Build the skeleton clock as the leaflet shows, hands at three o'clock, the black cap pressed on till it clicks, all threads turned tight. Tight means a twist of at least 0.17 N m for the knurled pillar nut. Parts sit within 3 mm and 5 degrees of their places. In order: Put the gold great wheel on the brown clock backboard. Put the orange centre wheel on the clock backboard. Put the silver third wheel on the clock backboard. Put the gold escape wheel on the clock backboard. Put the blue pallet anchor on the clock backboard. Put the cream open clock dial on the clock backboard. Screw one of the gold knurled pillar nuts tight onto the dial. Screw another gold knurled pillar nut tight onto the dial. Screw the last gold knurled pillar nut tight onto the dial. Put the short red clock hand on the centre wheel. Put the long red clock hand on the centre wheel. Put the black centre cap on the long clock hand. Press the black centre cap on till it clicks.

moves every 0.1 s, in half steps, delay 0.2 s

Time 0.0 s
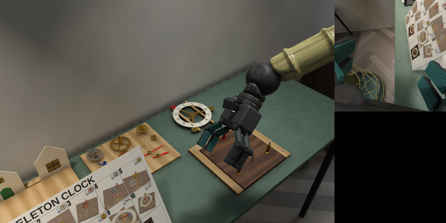C540 R532641377446563444457538582112e665542398

hold
R500496500
R500486500e500486500
R498472500e500472502
R498462498e498460500
R498452498e501456496
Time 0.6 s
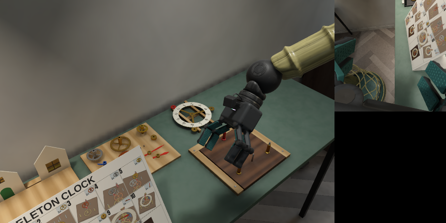C540 R532638377446562444457538582112e666541398

R500448500e503454495
R500454500e500456498
R500458498e500458500
R498458500e500458500
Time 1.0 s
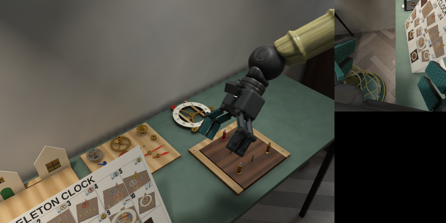C540 R532628377446563444457538582112e666531397

R498460500e500460500
R500464498e500462502
R500460500e500460500
R500460500e500460500
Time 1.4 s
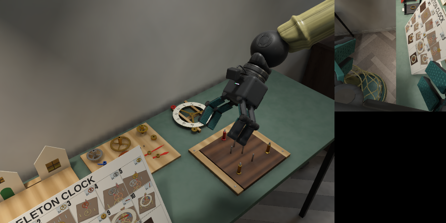C540 R532619377446563444457538582112e666522397

R500460500e500460500
R498460498e500460502
R498462500e500460502
R500468500e497464505
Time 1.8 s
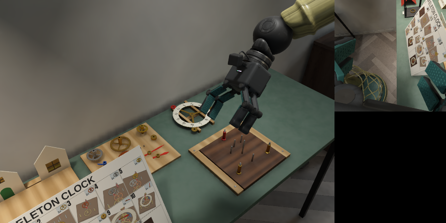C540 R532610377446563444457538582112e666513397

R500480500e497476505
hold
hold
hold
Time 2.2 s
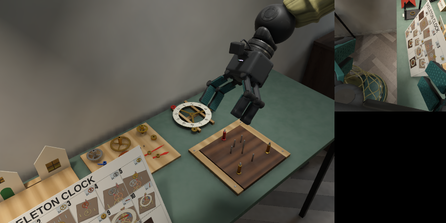C540 R532604377446563444457538582112e665506398

hold
hold
B502500501
B511500508
B525500519
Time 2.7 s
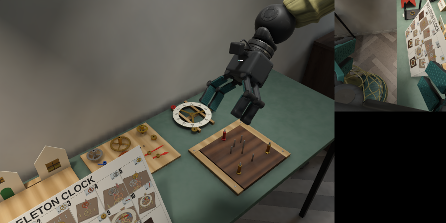C540 R532604377446563444457538582112e665506398

B537501528
R490506508 B543501532
B541501529
B532501523
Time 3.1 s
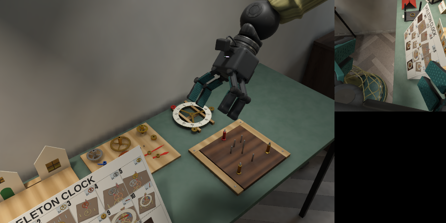C540 R522604381449563441453537580112e654506410

B518500513
R507494492
hold
hold
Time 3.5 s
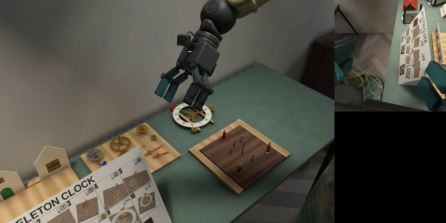C540 R506605388454563437448538576112e637506424

hold
hold
hold
hold
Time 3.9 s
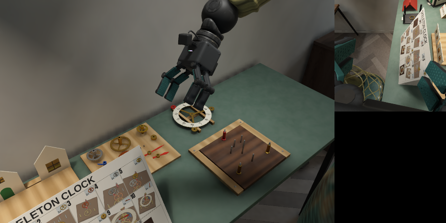C540 R507604387453563437448538577112e637506425

hold
hold
hold
E499510
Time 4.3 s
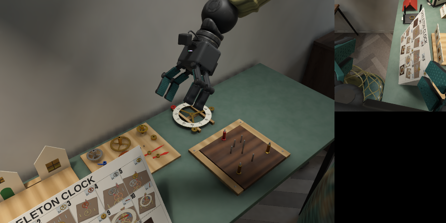C540 R507604387453563438448538577112e637506425

E497535
E495564
E493582
E494579
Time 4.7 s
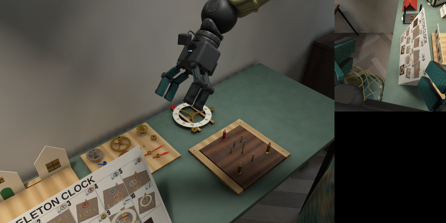C540 R507604387453563437448538577112e637506425

E496554
hold
hold
hold
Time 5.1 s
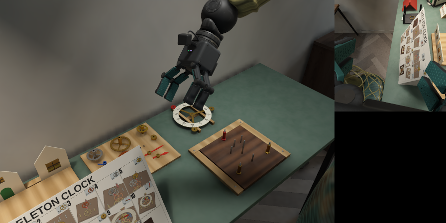C540 R507604387453563437448538577112e637506425

hold
hold
hold
R504512514501504503500
R508526534504510506500
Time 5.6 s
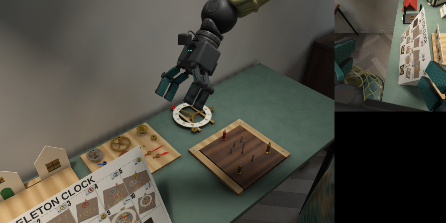C540 R507604387453563437448538577112e637506425

R514540555508516509500
R517550571509520511500
R517556577511522512500
R516558579513524511500
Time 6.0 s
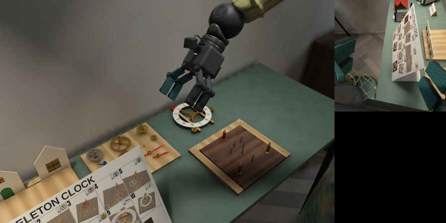C540 R509611396445562444453532582112e641509427

R516560579513524511500
R519558578513524511500
R520560580514524509500
R518558580516524509500
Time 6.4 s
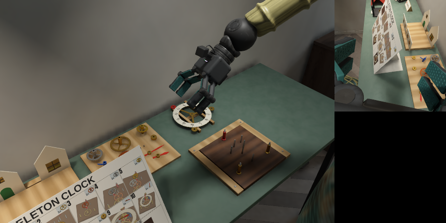C540 R513624414431561461466521592112e651519434

R516558579516524509500
R518556575515522507500
R516550568513520506500
R513542557511518506500
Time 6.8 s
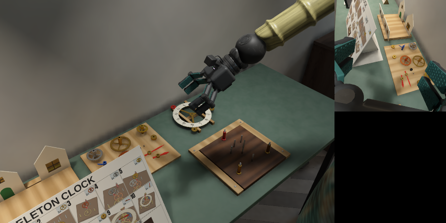C540 R517637432422559480482508598112e660532440

R508530540510514503500
R505518525506510502500
R501508511
hold
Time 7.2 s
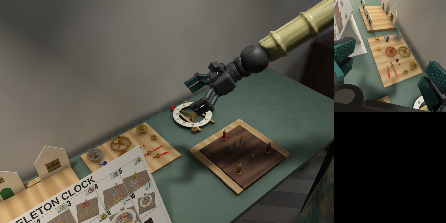C540 R520646443418557494493501600112e666544444

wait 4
R499498497
hold
hold
hold
R482510505502504501460
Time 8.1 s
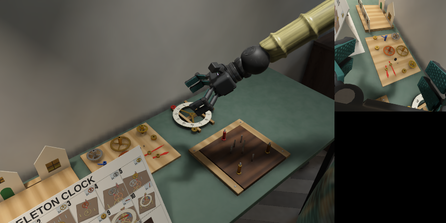C540 R520647444418557495495500600112e667545444

R463522511502508501460
R439536518500514500460
R423546523499518502460e424548534
R417552528499520502474
